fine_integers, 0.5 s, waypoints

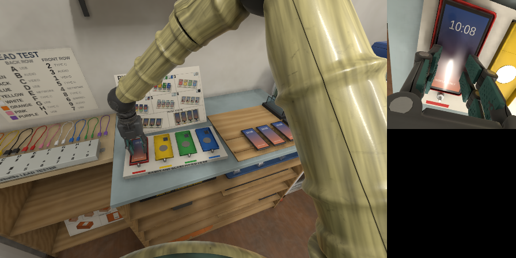R 589 241 901, 0 0 -100, 24 -97 0, 41. Base. Camera 134 0 1391, 76 0 -65, 1 -100 0
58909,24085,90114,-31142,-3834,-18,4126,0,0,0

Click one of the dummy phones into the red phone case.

60007,24339,89622,-31135,-3878,-6,3655,-17,2,1
